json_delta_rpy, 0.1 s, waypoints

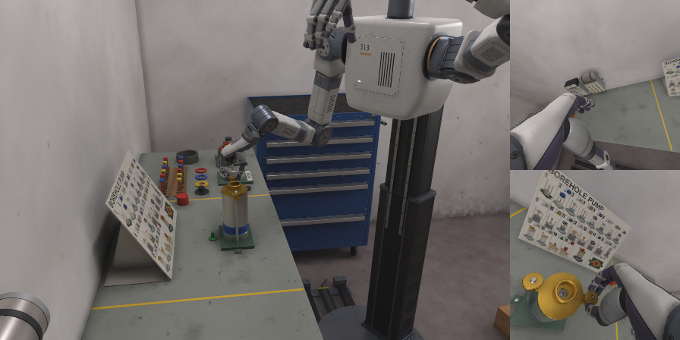R 431 -313 1008, 1 1 -100, 71 -70 0, 20, tips 15 29 124, 24 63 125, 6 64 125, -10 42 56, -22 42 51. L 531 192 1496, 0 0 -100, -100 0 0, 96, tips 15 12 123, 21 -106 124, 4 -106 125, -13 -107 122, -28 -104 102. Base. Camera 1175 795 1589, -56 -74 -39, -80 61 -1

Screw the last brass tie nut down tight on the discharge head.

{"right": {"position": {"x": -0.3, "y": -0.1, "z": 0.1}, "rotation": {"roll": -0.2, "pitch": 0.5, "yaw": -2.0}, "grip": 0.26, "thumb": {"thumb_x": 0.8, "thumb_y": -3.4, "thumb_z": 0.1}, "index": {"index_x": 0.1, "index_y": 4.2, "index_z": 0.1}, "middle": {"middle_x": -0.3, "middle_y": 3.1, "middle_z": 0.0}, "ring": {"ring_x": 0.5, "ring_y": -1.1, "ring_z": 0.9}, "little": {"little_x": 0.9, "little_y": -1.5, "little_z": 1.6}}, "left": {"position": {"x": -0.6, "y": -1.5, "z": 0.7}}, "base": {"forward": -0.2, "left": -0.3, "turn_left": 0.0}}
